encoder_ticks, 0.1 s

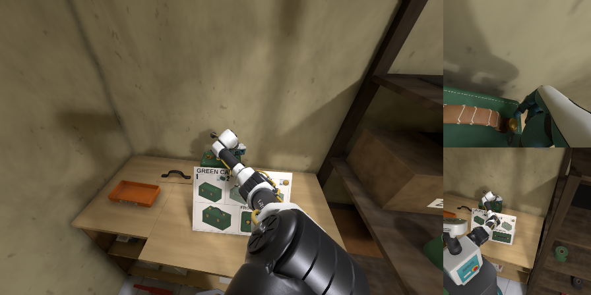R joints 27 44 51 5 -71 69, 406 -716 946, 0 0 -100, 3 -100 0, 13, tips 15 27 124, 15 68 126, 6 43 71, -10 40 62, -22 39 56. Torso joints 451. Base. Head -54 37. Camera 42 -78 1568, 46 -65 -60, -81 -58 0
2354,2554,2633,2100,1236,2832,13,15,27,124,15,68,126,6,43,71,-10,40,62,-22,39,56,451,0,0,2048,1428,2466

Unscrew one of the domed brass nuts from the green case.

2470,2509,2491,1990,1196,2945,13,15,28,124,15,67,126,6,43,73,-10,40,64,-21,39,57,451,0,0,2048,1428,2466
